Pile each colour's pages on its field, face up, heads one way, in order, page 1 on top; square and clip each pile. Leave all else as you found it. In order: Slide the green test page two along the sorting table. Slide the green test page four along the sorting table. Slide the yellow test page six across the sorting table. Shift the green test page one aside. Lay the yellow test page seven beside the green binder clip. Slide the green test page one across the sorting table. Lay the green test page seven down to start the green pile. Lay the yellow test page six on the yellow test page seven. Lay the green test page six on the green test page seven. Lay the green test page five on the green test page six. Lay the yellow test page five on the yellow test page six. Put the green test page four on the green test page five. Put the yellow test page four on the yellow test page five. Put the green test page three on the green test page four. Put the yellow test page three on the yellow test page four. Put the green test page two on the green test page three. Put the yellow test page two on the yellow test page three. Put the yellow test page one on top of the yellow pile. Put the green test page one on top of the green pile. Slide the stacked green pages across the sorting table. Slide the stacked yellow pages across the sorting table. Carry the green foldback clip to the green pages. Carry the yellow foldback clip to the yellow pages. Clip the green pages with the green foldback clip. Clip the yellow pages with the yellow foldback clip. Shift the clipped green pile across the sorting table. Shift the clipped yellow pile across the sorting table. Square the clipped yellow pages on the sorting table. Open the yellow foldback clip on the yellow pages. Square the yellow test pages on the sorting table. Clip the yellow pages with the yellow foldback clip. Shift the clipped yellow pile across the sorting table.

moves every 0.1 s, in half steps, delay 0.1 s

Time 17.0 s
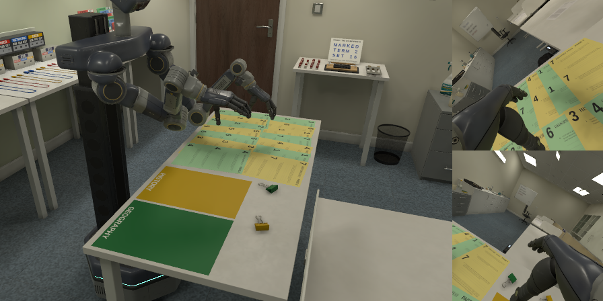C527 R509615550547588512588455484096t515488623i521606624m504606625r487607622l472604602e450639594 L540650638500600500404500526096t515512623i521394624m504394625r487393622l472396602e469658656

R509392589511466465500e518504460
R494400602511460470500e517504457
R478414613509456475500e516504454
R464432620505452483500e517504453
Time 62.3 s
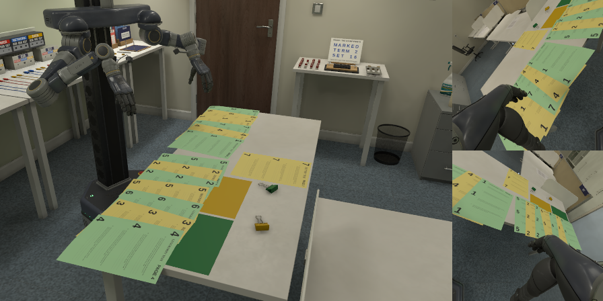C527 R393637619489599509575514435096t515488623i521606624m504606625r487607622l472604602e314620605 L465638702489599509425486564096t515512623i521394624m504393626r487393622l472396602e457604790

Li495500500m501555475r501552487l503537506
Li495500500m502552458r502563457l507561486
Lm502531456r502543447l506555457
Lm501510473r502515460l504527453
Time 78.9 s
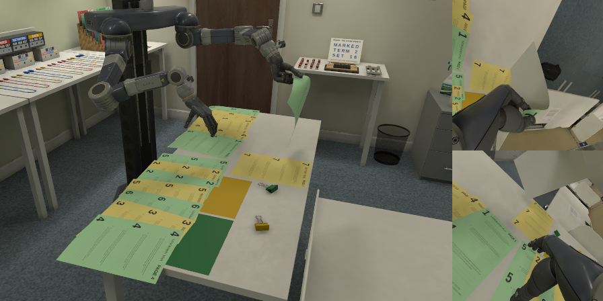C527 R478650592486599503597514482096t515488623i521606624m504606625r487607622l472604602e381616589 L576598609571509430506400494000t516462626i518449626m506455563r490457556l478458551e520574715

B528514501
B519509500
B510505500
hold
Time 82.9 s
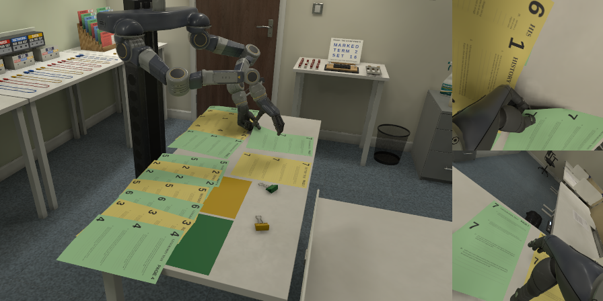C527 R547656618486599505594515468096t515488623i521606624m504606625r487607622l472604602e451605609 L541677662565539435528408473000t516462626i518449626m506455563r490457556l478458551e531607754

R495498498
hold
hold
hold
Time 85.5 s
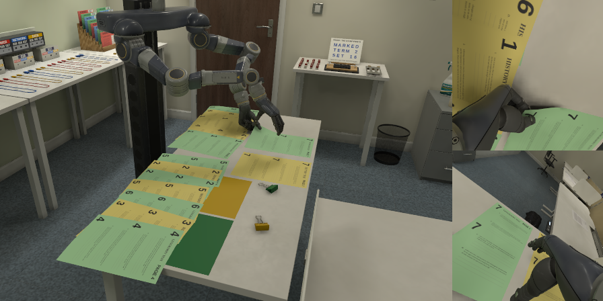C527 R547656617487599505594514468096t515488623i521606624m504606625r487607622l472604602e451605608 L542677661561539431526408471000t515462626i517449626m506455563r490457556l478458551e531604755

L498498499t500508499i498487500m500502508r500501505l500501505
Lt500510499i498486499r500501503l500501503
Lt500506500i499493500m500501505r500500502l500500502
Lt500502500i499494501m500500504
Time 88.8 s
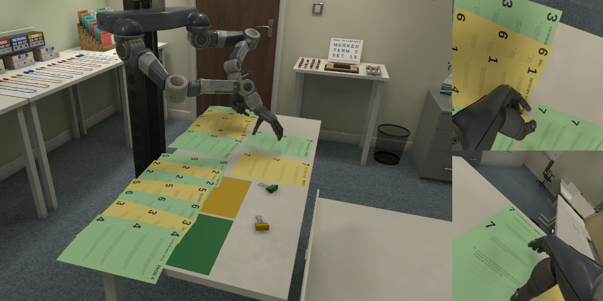C527 R549671627498600494597501475096t515488623i521606624m504607625r487607622l472604602e449614612 L530661676556552436534415461010t515471624i516435626m506456574r490460566l479461560e531588764

R498538505
R497522501500500500500
R504508500498494499500
R506504501500490500500
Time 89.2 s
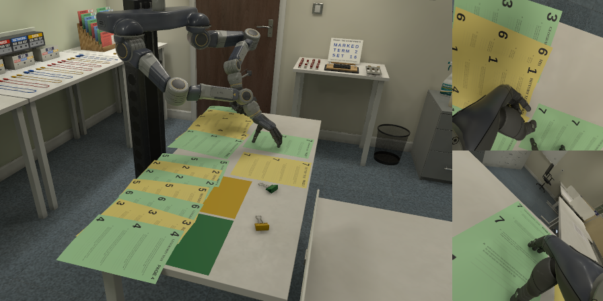C527 R549680629500600493597499476096t515487623i521606624m504606625r487607622l472604602e449617614 L530661676556552436534415461010t515471624i516435626m506456574r490460566l479461560e531588764

R504496500
R500486500t501502501m501500501
R498464499
R495442496
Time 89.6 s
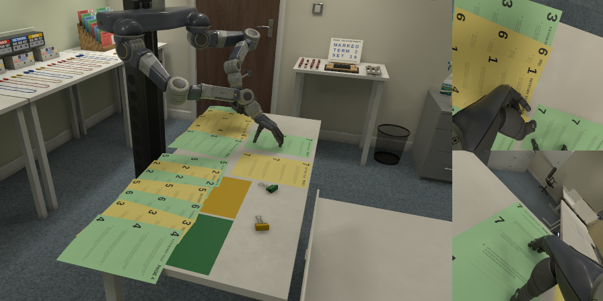C527 R551679629500600493598499480096t515487623i521606624m504607625r487607622l472604602e450616615 L530661676556552436534415461010t515471624i516435626m506456574r490460566l479461560e531588764

R488432477506506507500
R484428456511514514500e507458479
R483428444514518517500
R481432448512518516500
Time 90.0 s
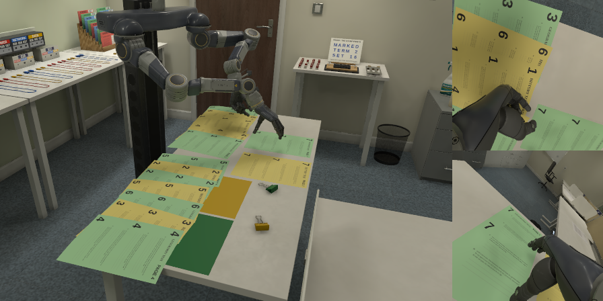C527 R549665624495600497597505475096t515488623i521606624m505606626r487607622l472604602e450610610 L530661676556552436534415461010t515471624i516435626m506456574r490460566l479461560e531588764

R487458470507510510500
R495486491
R497498501500500500500
hold
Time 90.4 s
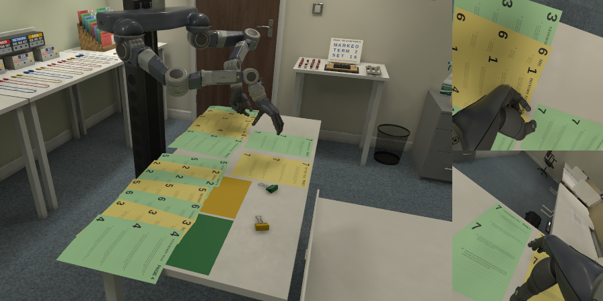C527 R547656617487599504594514468096t515488623i521606624m505606626r487607622l472604602e451605608 L530661676556552436534415461010t515471624i516435626m506456574r490460566l479461560e531588764

hold
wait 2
B497500500
B490502500
B479504499
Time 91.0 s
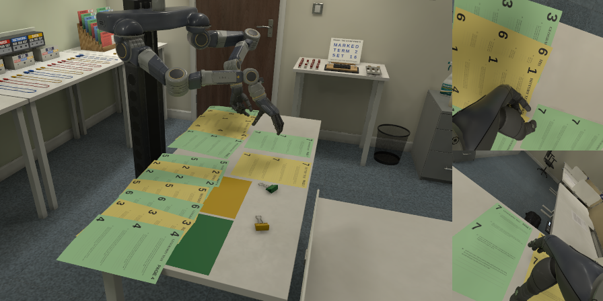C527 R546656618487599504594514468096t515488623i521606624m505606626r487607622l472604602e450605608 L530661676556552436534415461010t515471624i516435626m506456574r490460566l479461560e531588764

B467505499
B457506499
B449508499
B443509498
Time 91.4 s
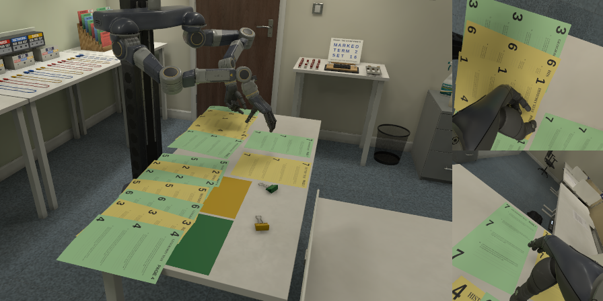C527 R537656628487599504594514468096t515488623i521606624m505606626r487607622l472604602e441605618 L521661686556552436534415461010t515471624i516435626m506456574r490460566l479461560e522588774

B439510498
B437510498
B437510498
B439509498
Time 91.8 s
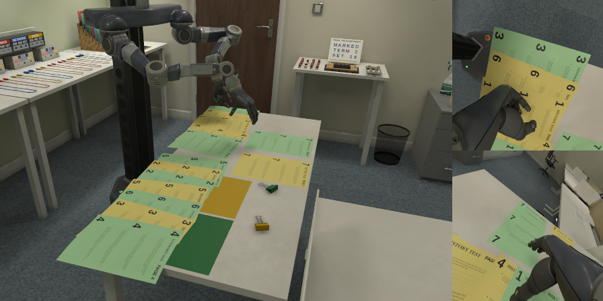C527 R519656648487599504593514467096t515488623i521606624m505606626r487607622l472604602e423605639 L503661706556552435534415461010t515471624i516435626m506456574r490460566l479461560e505588794

B442509498
B448508498
R499500497 B456507499
B465506499
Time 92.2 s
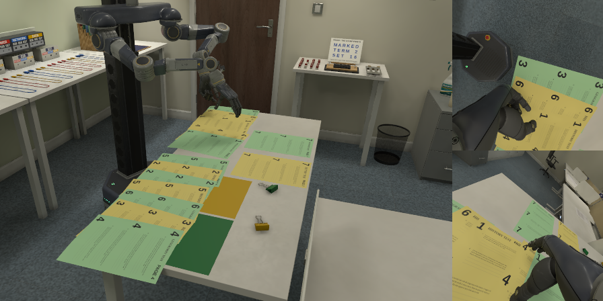C527 R501656667487599504593513466096t515488623i521606624m505606626r487607622l472604602e406605659 L486660726555552435533414460010t515471624i516435626m506456574r490460566l479461560e488588813

B474504499
B485502500
hold
hold
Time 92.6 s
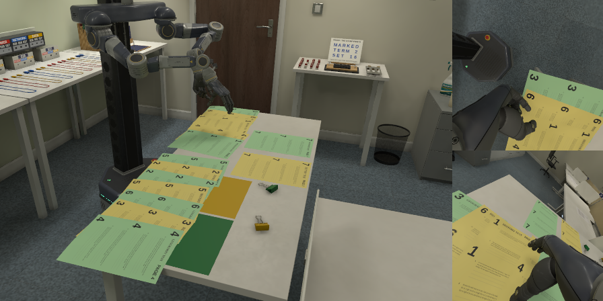C527 R493656676487599504593513466096t515488623i521606624m505606626r487607622l472604602e398605668 L478660735555552435533414460010t515471624i516435626m506456574r490460566l479461560e481588822

hold
hold
hold
hold
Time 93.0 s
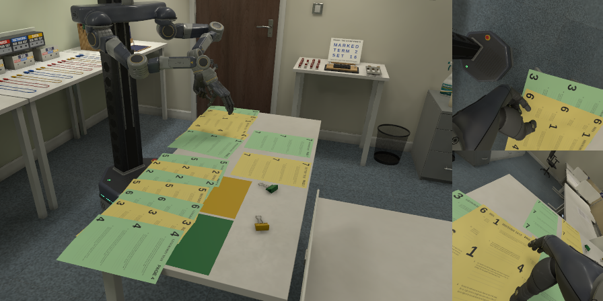C527 R494656675487599504593514466096t515488623i521606624m505606626r487607622l472604602e398605668 L478661734555552435534415460010t515471624i516435626m506456574r490460566l479461560e481588822

hold
hold
hold
hold
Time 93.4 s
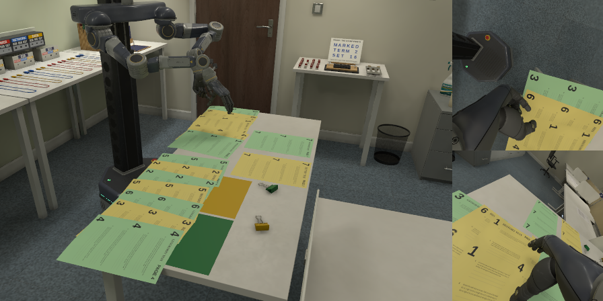C527 R494656676487599504593514466096t515488623i521606624m505606626r487607622l472604602e398605668 L478661735555552435533415460010t515471624i516435626m506456574r490460566l479461560e480588822

R492506503498486499500 L474506471498500499500t500506500i499494499
R488514508496470498500 L451512439497500497500t500510500i499490499
R489518506498464499500 L441516426495500496500
R488516503497464501500 L440516428495500496500i500495500
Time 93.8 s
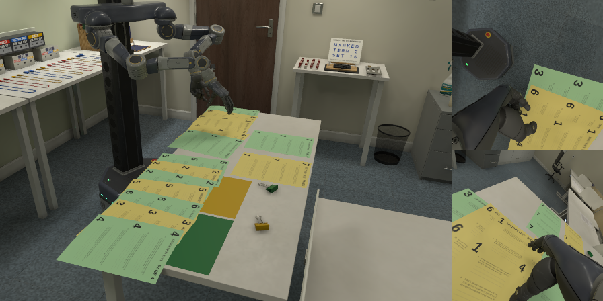C527 R493658677487599501596513477096t515488623i521606624m505606626r487607622l472604602e396607667 L473662728556551434533414461017t515476624i515431625m506456574r490460566l479461560e483592813

R488516508496466500500 L441514430495500496500
R486516511496466500500 L443514431495502496500
R487516510498466499500 L445516432495502496500
R488516508498466499500 L448520435495500498500
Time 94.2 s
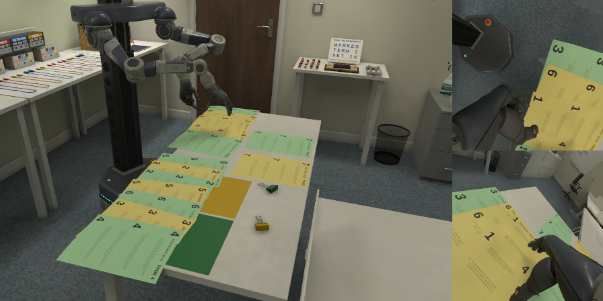C527 R490662678487599495599513503096t515488623i521606624m505606626r487607622l472604602e394610666 L461666712557547432530412464025t515481624i515426625m506456574r490460566l479461560e484603791

R486516507496464500500 L464532449496500498500
R488514508496466500500e498502499 L480546465
R493508506498480499500 L497560481
R497502503 L508562492
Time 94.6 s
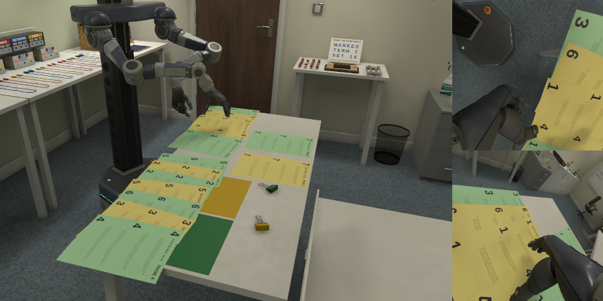C527 R488666679489599489595514529096t515488623i521606624m505606626r487607622l472604602e393612666 L453673700558544431528410466025t515481624i515426625m506456574r490460566l479461560e479610777

L507538499
L501512503
hold
hold
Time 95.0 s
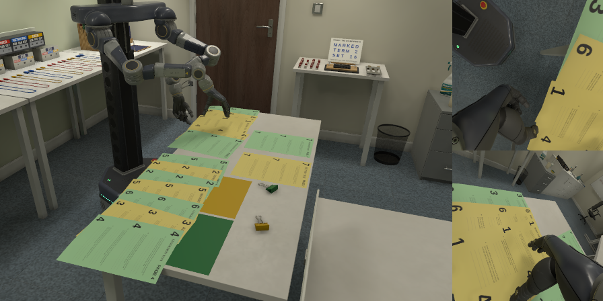C527 R488666679490599489594513532096t515488623i521606624m505606626r487607622l472604602e392612666 L454682699558544431528410466025t515481624i515426625m506456574r490460566l479461560e478614777

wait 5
R499498502
hold
hold
hold
R504532502 L521498492498498499500
R511562500499500502500 L541496486498496499500
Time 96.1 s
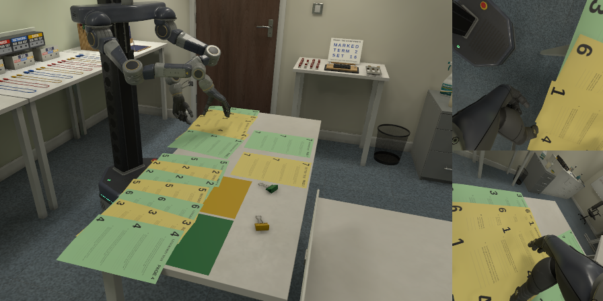C527 R488666679489599489594513531096t515488623i521606624m505606626r487607622l472604602e393612666 L454682699558544431528410466025t515481624i515426625m506456574r490460566l479461560e478614777

R508556501 L549492484
R502532501 L543486486500496500500
R497516501 L527470492
L512454499
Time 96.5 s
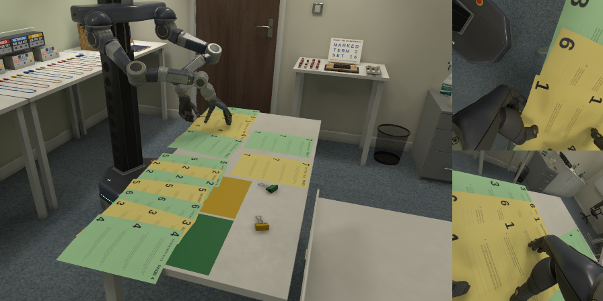C527 R490677680488599489594515531096t515488623i521606624m505606626r487607622l472604602e395615671 L464680696560544433529410468025t515481624i515426625m506456574r490460566l479461560e480611778

Rm499501500 L509456515
L516468533
L524484550
L528494565
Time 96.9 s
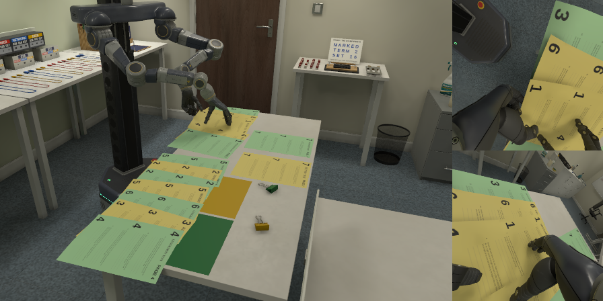C527 R490677680490599489594513532096t515488623i521606624m504606625r487607622l472604602e395615671 L468672699560544433529410468025t515481624i515426625m506456574r490460566l479461560e482606783

L530498570
L528500569
Rm500501500 L528500569
L530498570
